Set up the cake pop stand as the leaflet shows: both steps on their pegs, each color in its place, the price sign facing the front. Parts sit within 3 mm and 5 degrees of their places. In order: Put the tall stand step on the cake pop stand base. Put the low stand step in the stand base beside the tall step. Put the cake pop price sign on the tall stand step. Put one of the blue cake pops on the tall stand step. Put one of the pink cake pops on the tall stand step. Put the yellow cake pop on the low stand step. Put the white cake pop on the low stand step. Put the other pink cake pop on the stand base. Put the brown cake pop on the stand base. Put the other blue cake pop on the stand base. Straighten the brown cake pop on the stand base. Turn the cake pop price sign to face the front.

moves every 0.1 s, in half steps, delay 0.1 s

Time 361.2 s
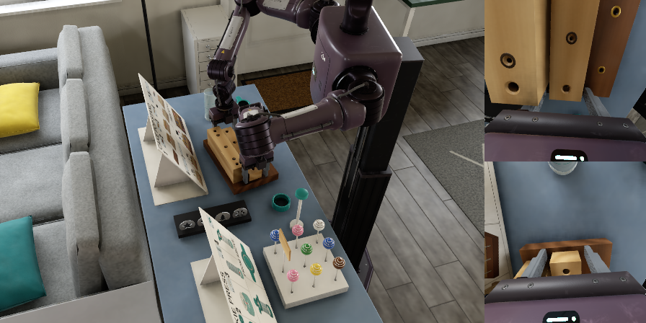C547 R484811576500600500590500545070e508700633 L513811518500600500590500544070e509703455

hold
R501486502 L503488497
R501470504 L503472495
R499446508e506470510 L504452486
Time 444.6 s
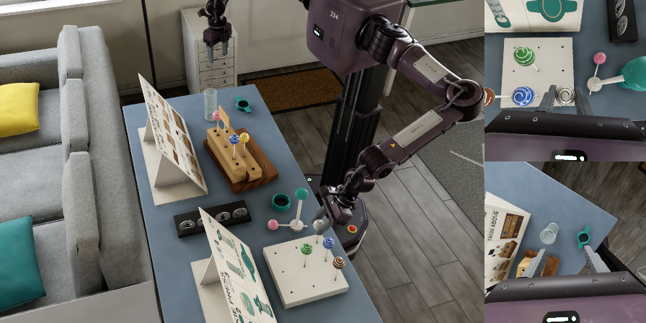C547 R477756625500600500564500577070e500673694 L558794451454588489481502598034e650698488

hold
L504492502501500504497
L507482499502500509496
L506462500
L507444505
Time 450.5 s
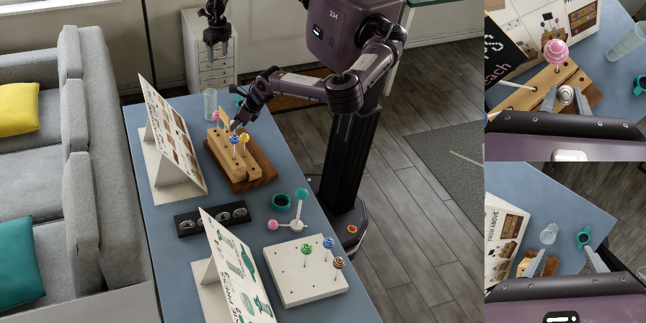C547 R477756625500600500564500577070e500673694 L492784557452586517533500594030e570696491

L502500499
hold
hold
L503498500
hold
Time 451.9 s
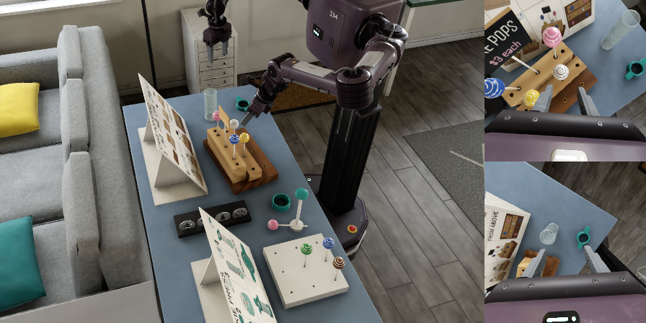C547 R477756625500600500564500577070e500673694 L506775556458590512536504593046e575689488

L579502439477516477500
L562504413479514479500e536478484
L551504397480512477500e542478484
L541500392483512478500e542480487
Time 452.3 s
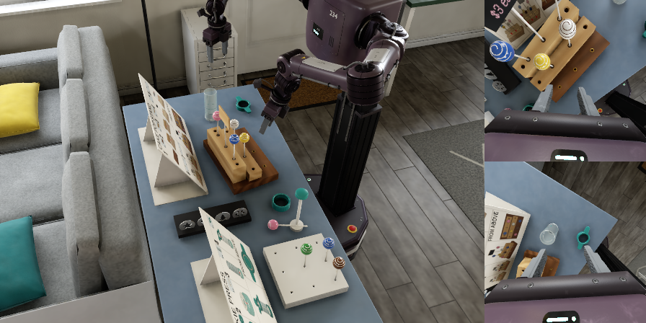C547 R477755625500600500564500577070e500673694 L522776542473596501547512587046e581684486

L535500395483512478500
L530502394483514478500
L525508395483514478500
L515520396485514476500
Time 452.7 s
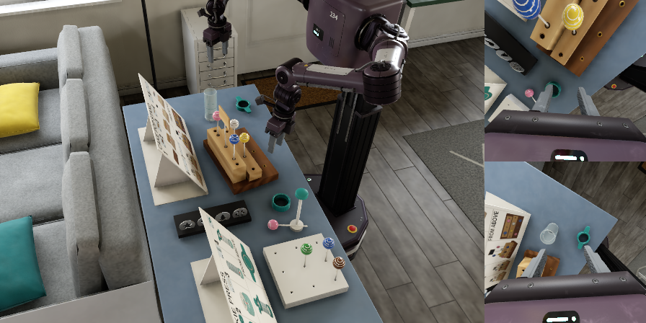C547 R477755625500600500564500577070e500673694 L529776518490599490558514580046e590681483

L507536398486514475500e473502508
L499550408486512475500e446510518
L490560416485512476500e433520524
L485566422486514475500
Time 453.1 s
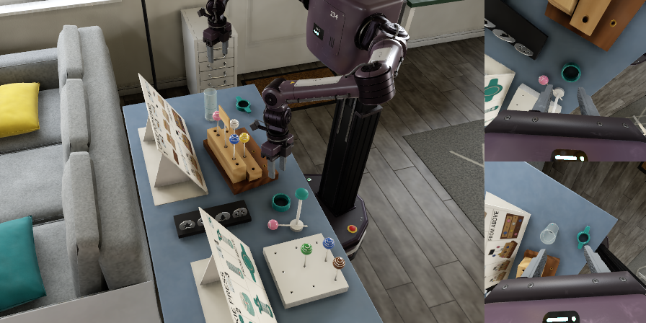C547 R477756625500600500564500576070e500673694 L529786496507598480568509573046e586682484

L482568428487514476500
L482566434487512479500
L484560442490510482500
L489542460494508487500
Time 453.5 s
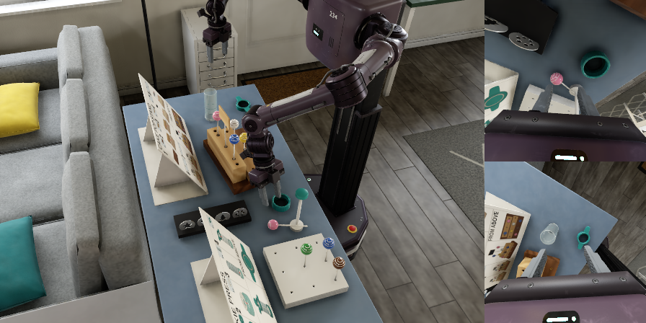C547 R477756625500600500564500577070e500673694 L525800480522593471576502565046e570690491

L495526476493506492500
L498512491
L502502499
hold
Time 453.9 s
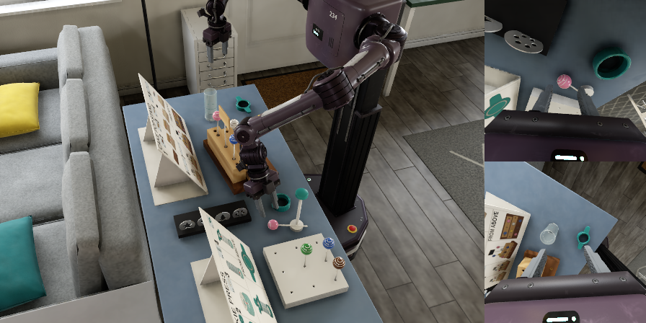C547 R477756625500600500564500577070e500673694 L524806475526591467578500562046e563696496

hold
L503508497
L505516493
L509528489502500499500
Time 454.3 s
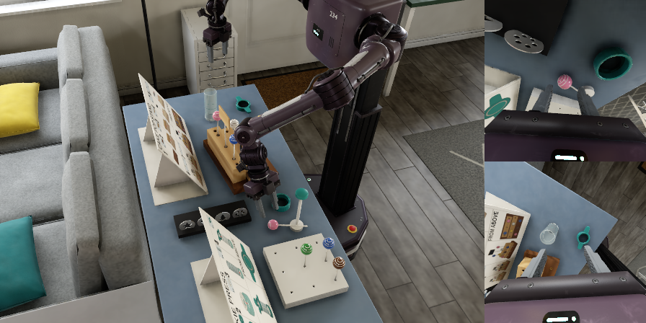C547 R477756625500600500564500577070e500673694 L524807475526591467578501562046e563697496

L515538487
L515542484
L515542484e500540506
L512532489e505538503
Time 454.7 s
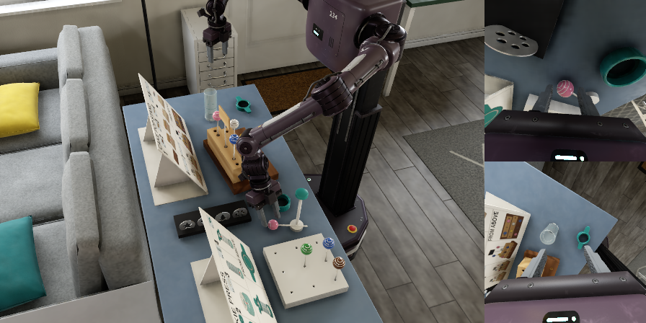C547 R477756625500600500564500577070e500673694 L526815472527591467578499562046e563702497

L509520492
hold
L503500500
L503498503500500500497
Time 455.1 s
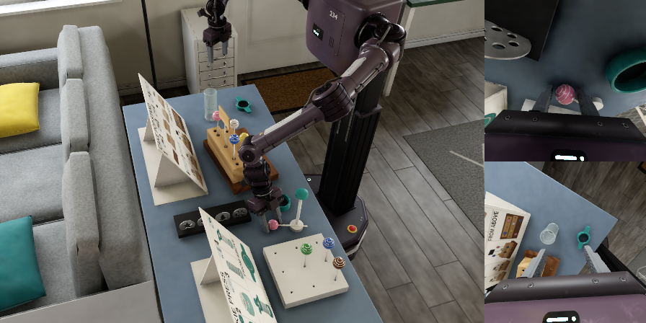C547 R477756625500600500564500577070e500673694 L527819470527591467578499563046e564707497

L504498502500500500496
L503498500
hold
L503498500500500500497
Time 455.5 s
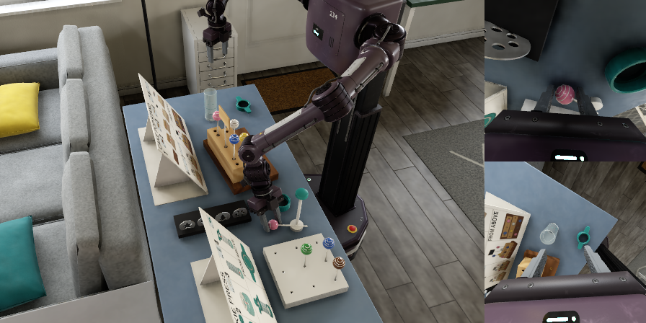C547 R477756625500600500564500577070e500673694 L527819470527591467578500563042e564707497

hold
L503500500500500500497
hold
L503498500500500500497
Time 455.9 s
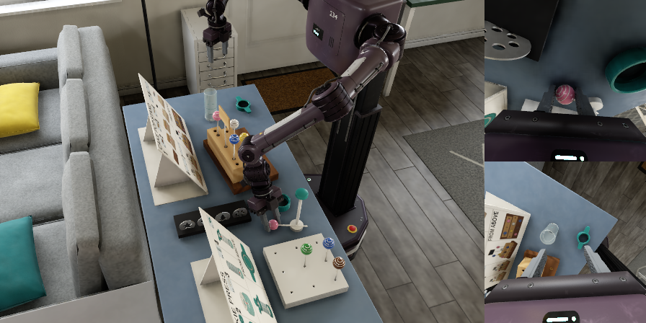C547 R477756625500600500564500577070e500673694 L527819470527591467578499563036e564707497

hold
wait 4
L504498502
hold
hold
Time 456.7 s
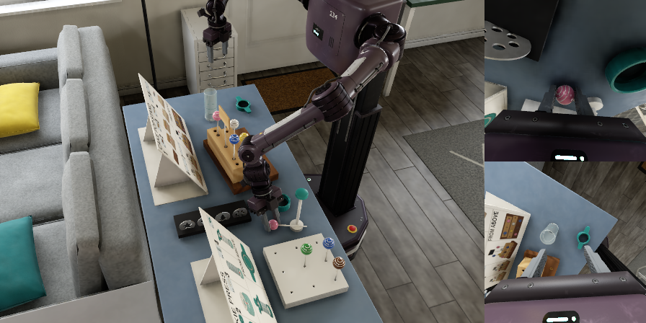C547 R477756625500600500564500577070e500673694 L527819470527591467578499563033e564707497

L503498500500500503497
L503498500500500503496
L503498500500500500509
hold
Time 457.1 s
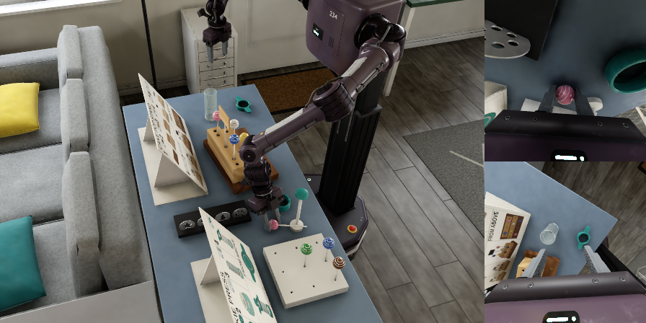C547 R477756625500600500564500577070e500673694 L527819470526591467578500563033e565707496

hold
L501498502500500500497
L501498502500500500496
L504498502500500500509
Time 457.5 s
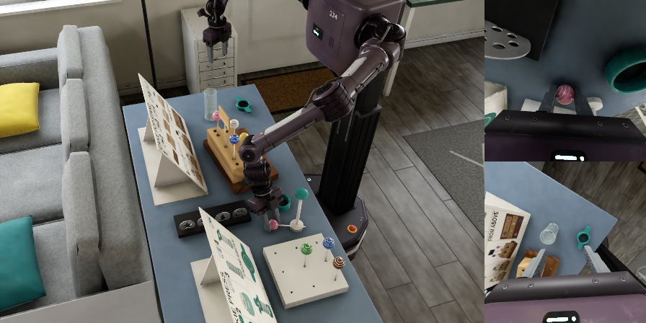C547 R477756625500600500564500577070e500673694 L527819470527591467578500563032e565707497

hold
L503498500500500500497
hold
hold
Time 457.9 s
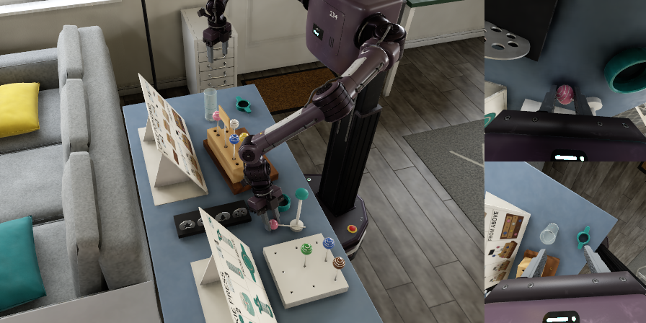C547 R477756625500600500564500577070e500673694 L527819470527591467578500563030e564707497

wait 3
L503498500500500500496
L503498500500500500509
hold
L503500500500500500497
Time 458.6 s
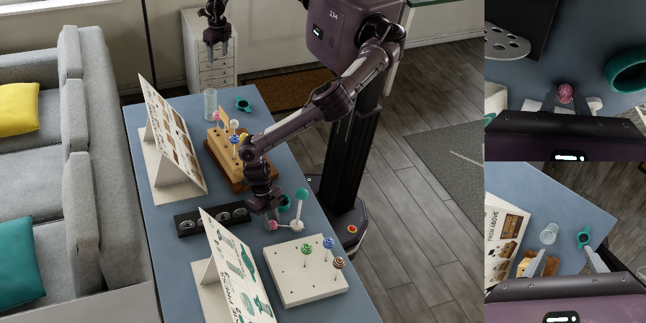C547 R477756625500600500564500577070e500673694 L527819470527591467578499563029e564707497

L503498500
L503486500
L500474497498500501509
L490460495
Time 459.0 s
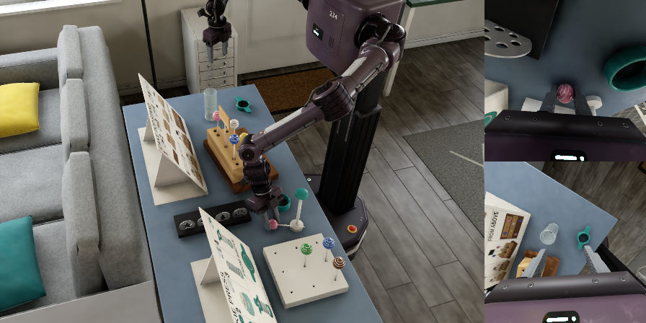C547 R477756625500600500564500577070e500673694 L527817470527591467578500562029e565706497

L480454496
L478458496500500500497
L485472498
L494486500
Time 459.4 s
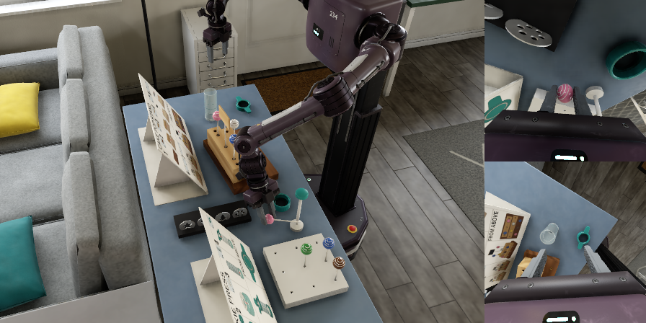C547 R477756625500600500564500577070e500673694 L523809469526591467578500562029e564702496

L503494500500500500509
hold
hold
L503500500500500500497
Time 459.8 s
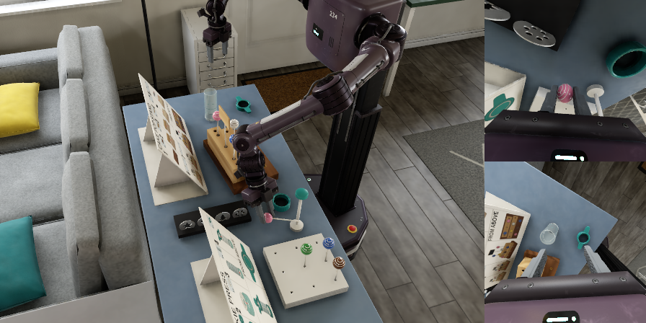C547 R477756625500600500564500577070e500673694 L522808469526591467578500562028e564701497

hold
hold
L503498500500500500509
hold
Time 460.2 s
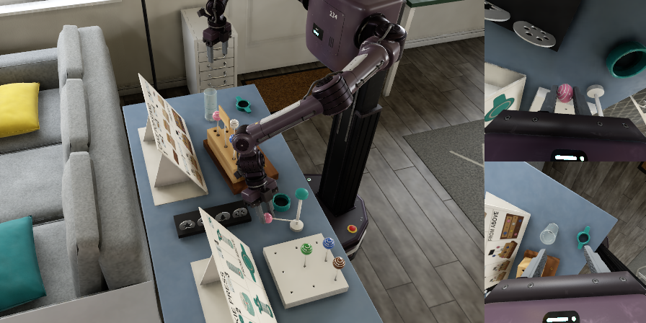C547 R477756625500600500564500577070e500673694 L522808469527591467578500562027e563701497

L504498502500500500497
L504498502501500502500
L502498499503500503500
L497498497504502507509
L493496498508506515509
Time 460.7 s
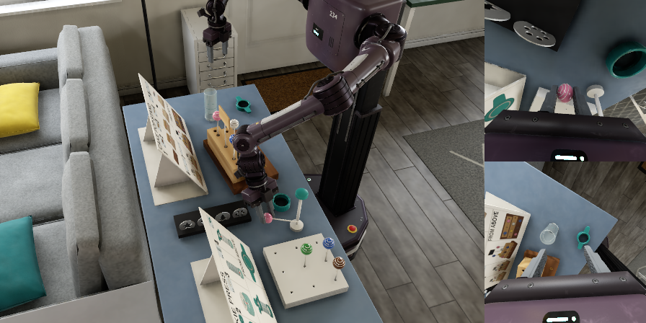C547 R477756625500600500564500577070e500673694 L522808469526591468578500562028e564701496

L490494498511508522500
L489490499514508528497e564492457
L486486502515508532496e567496458
L485482508515508532509e568490465
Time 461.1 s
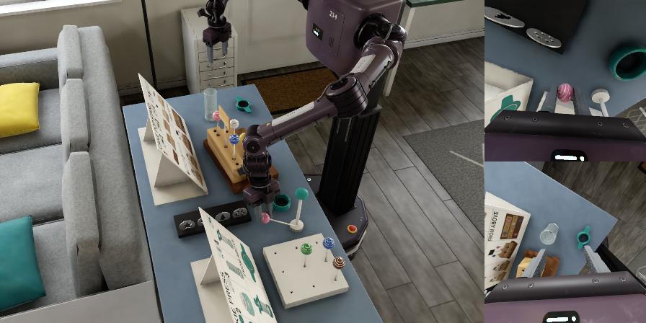C547 R477756625500600500564500577070e500673694 L519807469510596474581508558027e574698489

L485474519514510531509e567490470
L483458536514510531500e570486473
L485446553515510532500
L487438562515510532500
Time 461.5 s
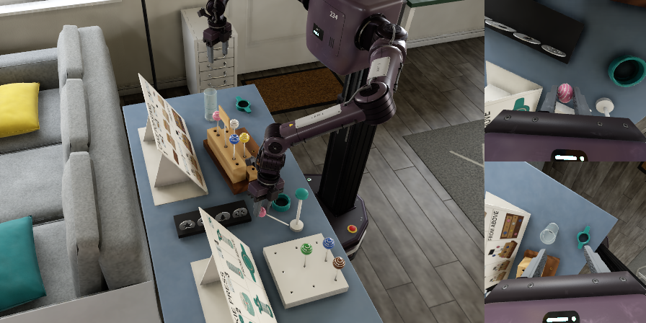C547 R477756625500600500564500577070e500673694 L516801473485598485581521554027e591695481

L489436563515510529500
L487436564515510529500
L487436564514508531500
L487436564514508531500
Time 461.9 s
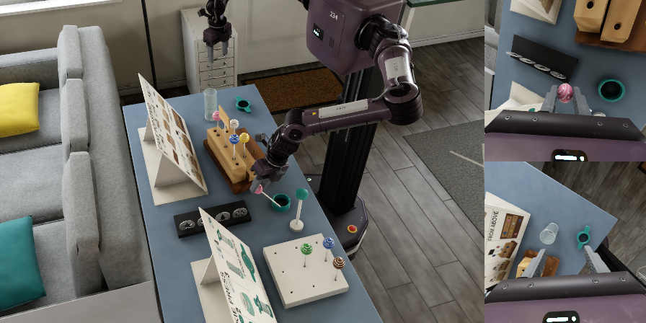C547 R477755625500600500564500577070e500673694 L512787487462592497579534551028e607693478

L490434565514510531500
L493440565515510532509
L497450566515510532500e545502506
L504472568514510531500
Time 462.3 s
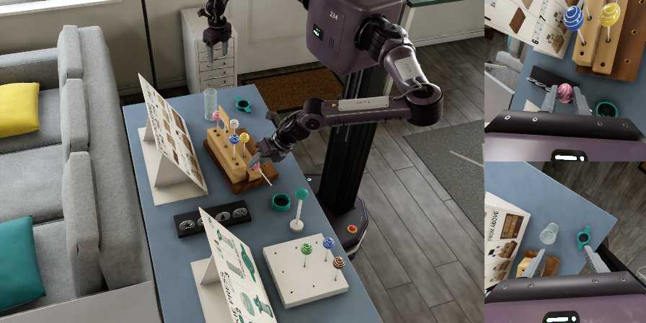C547 R477756625500600500564500577070e500673694 L510773501441581509572547551028e621694478

L512494569514510531500
L522514571513510533500
L527520570513508533500
L530522567512508532509
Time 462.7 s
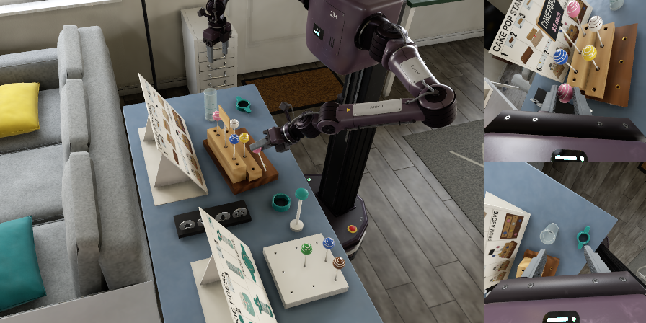C547 R477756625500600500564500577070e500673694 L512771516425563522564558551028e630697480

L530522567512508532500
L527522564512508529500
L525522556510506526500
L516528536506504519500
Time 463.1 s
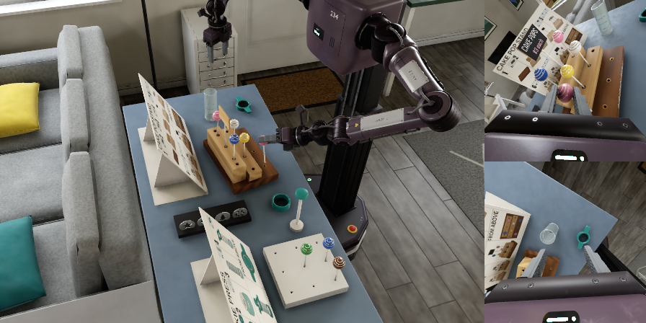C547 R477755625500600500564500577070e500673694 L518776531415542532552567553028e632702481

L510532521504502510500
L505530509
L503526503501500502500
L503514503
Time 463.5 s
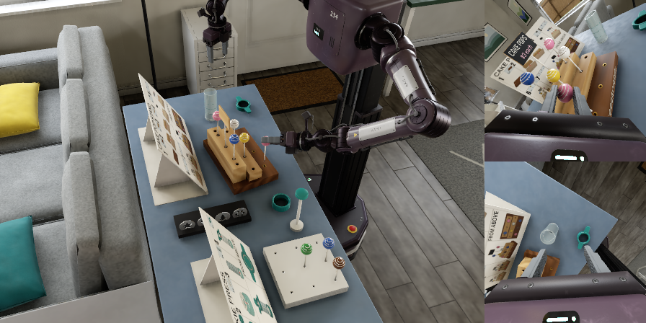C547 R477756625500600500564500577070e500673694 L520783536412533534547569554028e626708481

hold
hold
L505502496
L505506493
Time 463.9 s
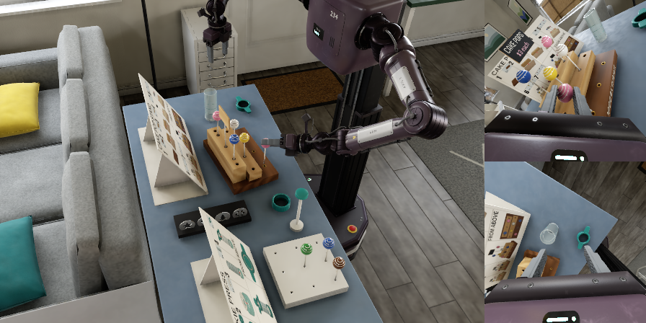C547 R477756625500600500564500577070e500673694 L520785536412532534547569555028e625709481

hold
L503500500
L503500500
hold
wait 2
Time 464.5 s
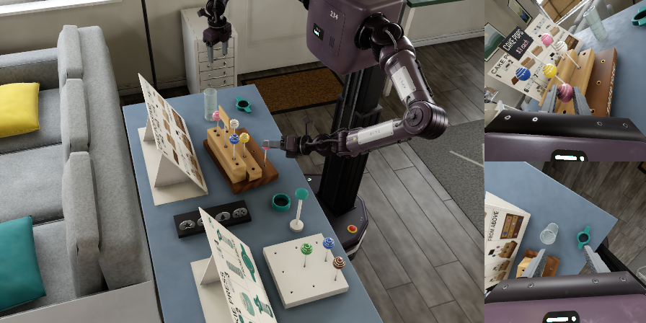C547 R477756625500600500564500577070e500673694 L520786535412532534547569555028e625709481

L501498502
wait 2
L501506502
L501516502
L501518502
L501514502
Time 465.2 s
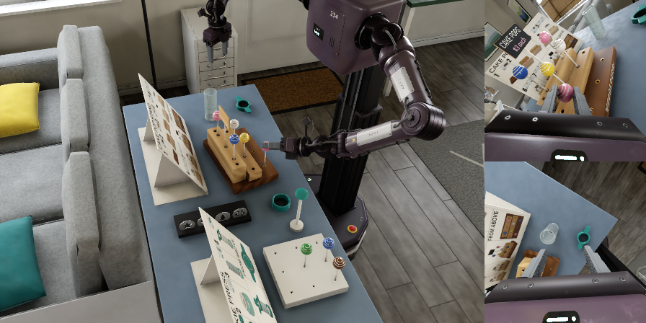C547 R477756625500600500564500577070e500673694 L520788535412532534547569555028e624711481

L503510500500500500509
hold
L501498502
hold
hold
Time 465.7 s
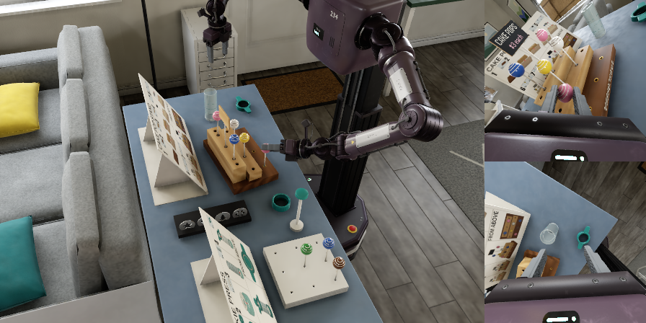C547 R477756625500600500564500577070e500673694 L520790535412532534547569555028e623712481

hold
L503500503493500504510
L504500505487500506503
L504500507487500509497
L504500507488500508500
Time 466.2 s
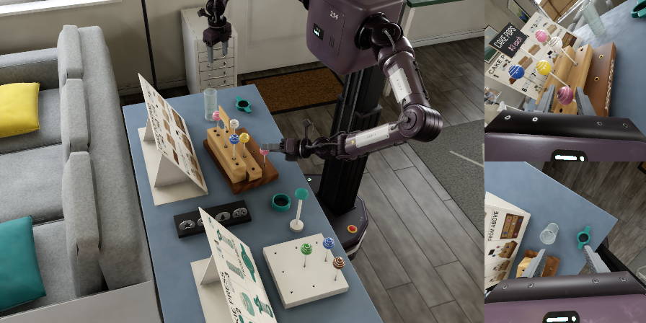C547 R477756625500600500564500577070e500673694 L520790535411532533545573551038e623712481

L503500503493500504500
L503498500497500503505
hold
hold
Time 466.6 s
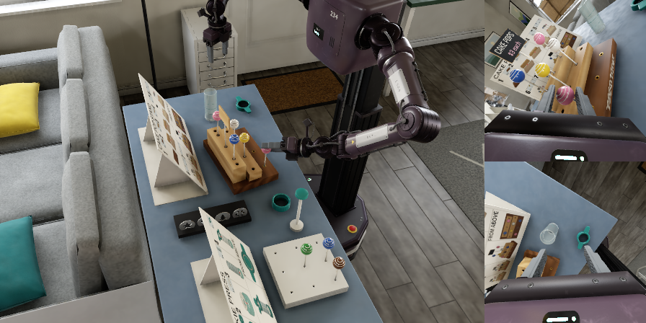C547 R477756625500600500564500577070e500673694 L521790536410530531542578547037e622714481

hold
hold
L501500502
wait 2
L501498502500500500511
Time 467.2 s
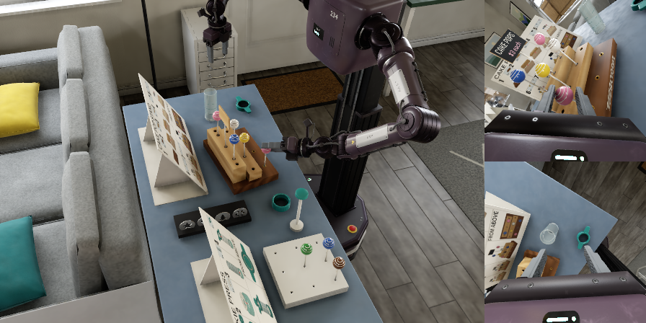C547 R477756625500600500564500577070e500673694 L521790536410530531542578547037e622714481

hold
hold
hold
hold
hold
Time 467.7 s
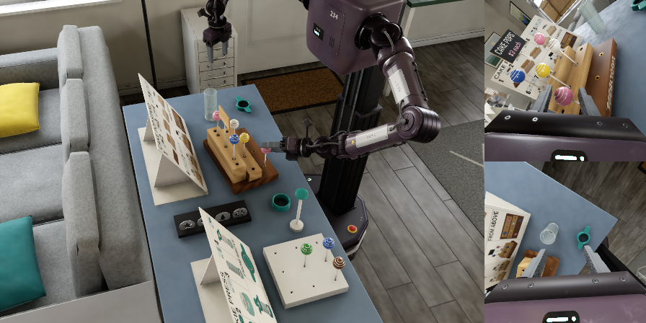C547 R477756625500600500564500577070e500673694 L521790536410530531542578547048e622714481

L513496497e518500503
L526490490500500500497e538492504
L547482480502498499500
L559472467503496495500
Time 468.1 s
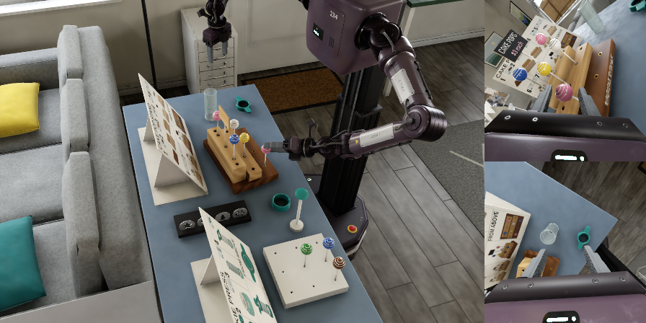C547 R477756625500600500564500577070e500673694 L524789535410530531542578547048e626713482

L555460447509492486500
L542448429515486481500
L532446421517482477500
L529446421519482476500
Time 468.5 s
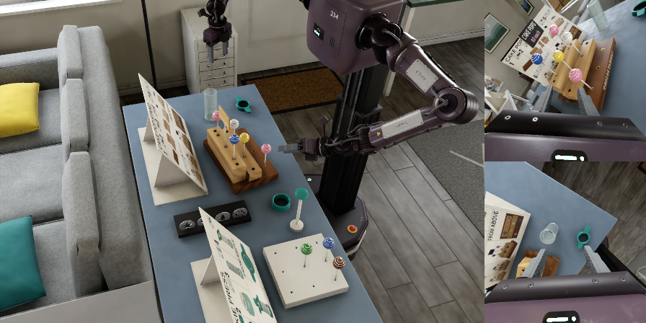C547 R477755625500600500564500577070e500673694 L535779522411538526546568557045e644700485

L531448420519482476500
L534452417517480477500
L533458416517480477500e547484541
L533466413517480477500
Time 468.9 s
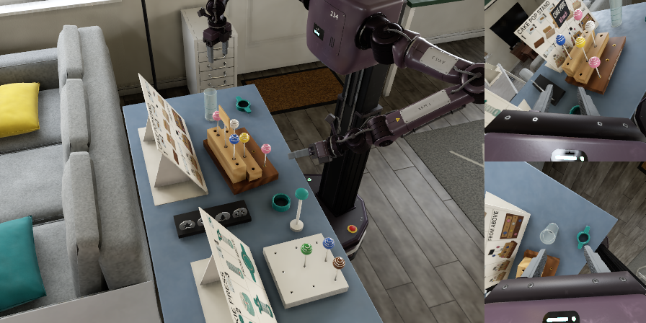C547 R477756625500600500564500577070e500673693 L542768503416551519547551572045e661689496

L536478410517478477500
L537490406517476477500
L538496403516476478500
L538502403514476480500
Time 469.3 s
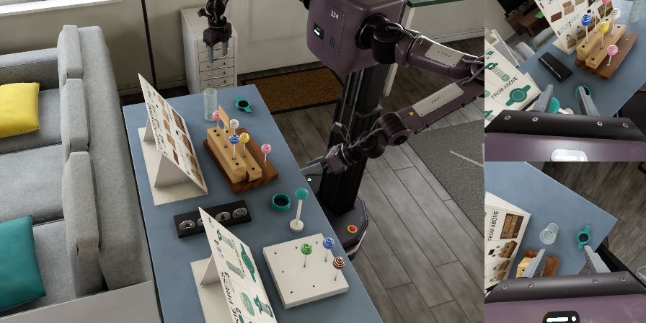C547 R477756625500600500564500577070e500673693 L550764482423563513540532586045e667687501

L538504403513474481500
L539504405511472479500
L539510405510472481500
L537518406511472482500e475514474
